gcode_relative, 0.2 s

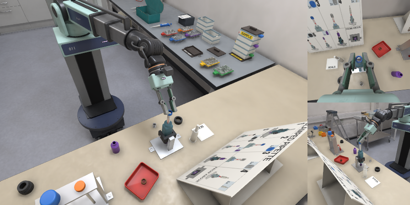R 841 150 229, 75 -6 -66, -8 -100 0, 19. Base. Camera 1156 -105 681, -59 35 -72, 49 87 3

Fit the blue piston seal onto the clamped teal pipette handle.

G91 G1 X0.0 Y0.1 Z-5.0 A0.0 B0.0 C0.0 S0.4
